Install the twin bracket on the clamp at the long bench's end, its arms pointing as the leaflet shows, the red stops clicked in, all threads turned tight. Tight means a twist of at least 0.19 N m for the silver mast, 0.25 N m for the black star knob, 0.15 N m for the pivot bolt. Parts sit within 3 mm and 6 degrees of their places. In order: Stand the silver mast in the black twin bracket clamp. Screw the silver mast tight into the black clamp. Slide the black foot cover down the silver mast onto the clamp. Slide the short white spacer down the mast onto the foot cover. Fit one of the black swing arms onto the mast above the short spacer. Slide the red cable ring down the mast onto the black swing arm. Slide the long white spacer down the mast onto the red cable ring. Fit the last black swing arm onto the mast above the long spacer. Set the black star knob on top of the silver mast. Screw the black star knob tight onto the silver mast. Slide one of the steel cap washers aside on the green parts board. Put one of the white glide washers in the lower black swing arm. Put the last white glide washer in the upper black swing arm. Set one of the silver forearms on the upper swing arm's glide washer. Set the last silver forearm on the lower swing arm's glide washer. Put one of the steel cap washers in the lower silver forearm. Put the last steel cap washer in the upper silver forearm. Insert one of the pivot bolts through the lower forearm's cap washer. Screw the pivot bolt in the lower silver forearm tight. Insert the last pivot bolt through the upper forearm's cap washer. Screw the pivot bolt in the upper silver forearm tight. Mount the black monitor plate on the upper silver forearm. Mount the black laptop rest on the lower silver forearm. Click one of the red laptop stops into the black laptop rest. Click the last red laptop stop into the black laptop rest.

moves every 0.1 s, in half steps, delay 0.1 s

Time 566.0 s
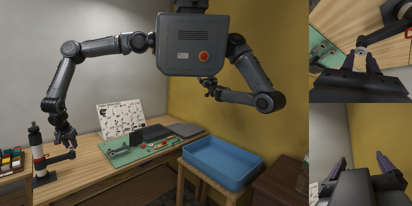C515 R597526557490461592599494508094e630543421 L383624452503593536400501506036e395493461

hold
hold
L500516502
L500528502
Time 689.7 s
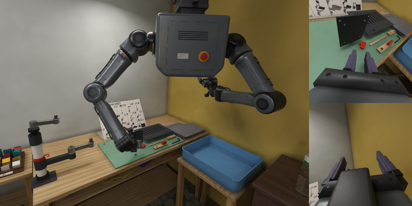C515 R597526557490461592599494508094e631543421 L474640489515551585599492487026e427542443

L482486484509498510500e510498481
L490494492
L498498499502500501500
hold
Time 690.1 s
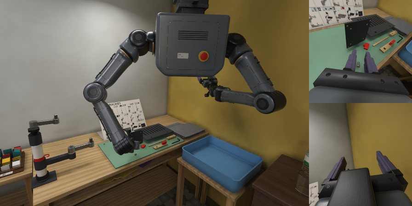C515 R597527557490461592599494508094e631543421 L470637486511547587599500487026e428541438

hold
hold
L504528499500498500500e525514486
L508556500e555526472
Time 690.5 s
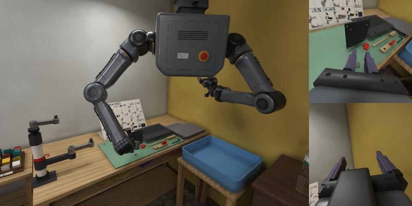C515 R597526557490461592599494508094e631543421 L470638486511547588599500487026e429542438

L508564498498498500500e562530475
L500558498498498500500
L498542500
L500528502
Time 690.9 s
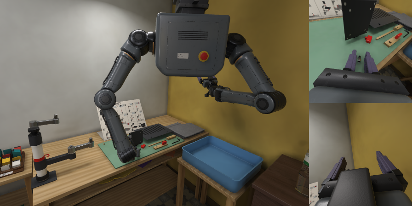C515 R597527557490461592599494508094e631543421 L471651486510547588599500489026e441548434

L500514500
hold
hold
hold
L500500500500500500474
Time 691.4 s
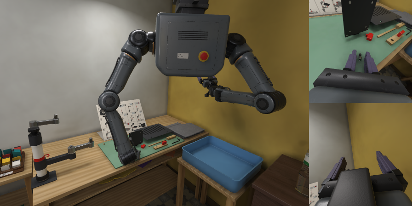C515 R597526557490461592599494508094e631543421 L471654486510547588599500489026e445550434

hold
hold
hold
hold
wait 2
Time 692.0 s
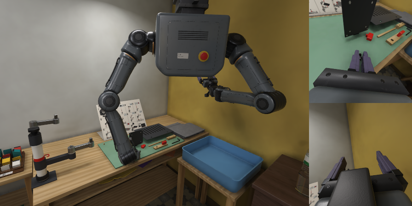C515 R597526557490461592599494508094e631543421 L471654486510547588599500489012e445550434

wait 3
L487478499494500501500
L468456497486500501500
L437446495476500502500
L422444492470500503500
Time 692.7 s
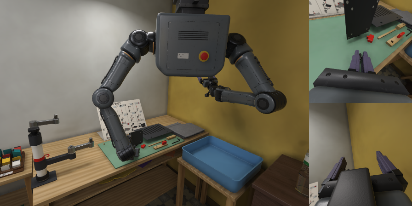C515 R597526557490461591599494508094e631543421 L468649486509552585599500489012e435545435

L416442492466502504500
L415442490464502503500
L416440492466500502500
L416440492466500502500
